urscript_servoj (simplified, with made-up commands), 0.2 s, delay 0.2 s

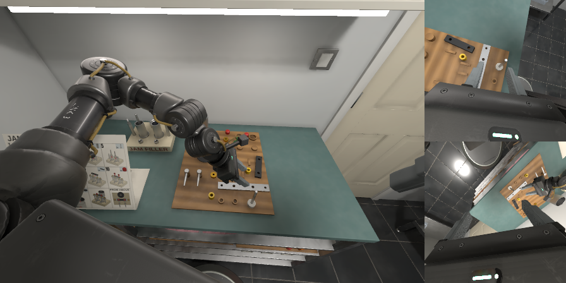R joints 151 41 -79 138 -68 59 -138, 266 -183 488, 11 16 -98, 20 96 18, 110. L joints 93 32 -106 130 -40 -23 -73, 438 36 170, 23 -60 -77, -94 -35 0, 50. Torso joints 809. Base. Head 21 46. Camera 125 29 646, 64 25 -72, 36 -93 0
right: servoj([2.6402, 0.7166, -1.3781, 2.4166, -1.1931, 1.0269, -2.4071])
right: rq_move(0)
left: servoj([1.6250, 0.5557, -1.8421, 2.2689, -0.6937, -0.3973, -1.2659])
left: rq_move(139)
set_torso([0.809])
set_base([0.000, 0.000, 0.0000])
set_head([0.3708, 0.8083])

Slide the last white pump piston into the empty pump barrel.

right: servoj([2.6439, 0.7147, -1.3797, 2.4122, -1.1932, 1.0295, -2.4090])
left: servoj([1.5745, 0.4088, -1.8550, 2.2077, -0.6686, -0.4580, -1.2635])
set_torso([0.808])
set_head([0.3686, 0.8074])
